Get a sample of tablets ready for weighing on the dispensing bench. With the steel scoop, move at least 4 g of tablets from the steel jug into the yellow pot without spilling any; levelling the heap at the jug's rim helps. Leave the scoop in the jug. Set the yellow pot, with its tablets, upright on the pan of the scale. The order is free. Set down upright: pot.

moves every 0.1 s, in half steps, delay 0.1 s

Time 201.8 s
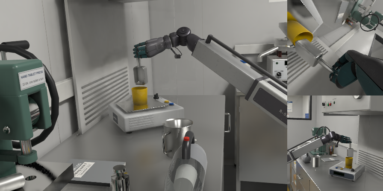C512 R491527613417515553451526416011t516536621i521563623m503561622r488560619l473559608e561521594

R478508462525494483500
R481508463527494484500
R484510462529492484500
R486512463529492484500i499488497r500497499
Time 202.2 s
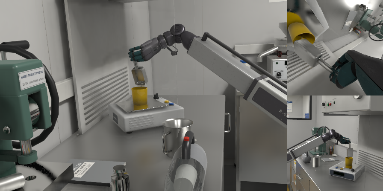C512 R487529605416515553459547421011t516536621i521562623m504561623r488561619l473559608e555518586

R486514463528492486500
R486514463528492486500
R488516464528492486500
R489518465528492486500
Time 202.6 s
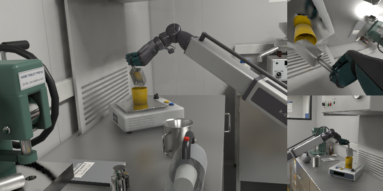C512 R484531599415513551468564430011t516536621i521563623m504561623r488560619l473559608e551517578

R491520465530492487500
R494520469527494488500
R495520472525494489500
R496516479519496491500
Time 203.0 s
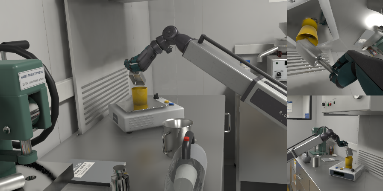C512 R483536592413511548479581445011t516536621i521563623m504561623r488559619l473559608e548519569

R496510485514496493500
R499496497508498497500i500486496m500495498r500499500
R502488505
R501496498
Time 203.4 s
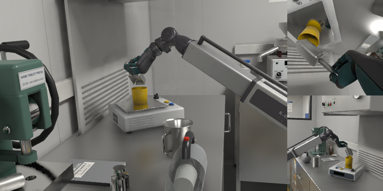C512 R482537590412510547483586452011t516536621i521563623m504561623r488559619l473559608e547520565

R496508489
R498502495
R502490505
R502496501
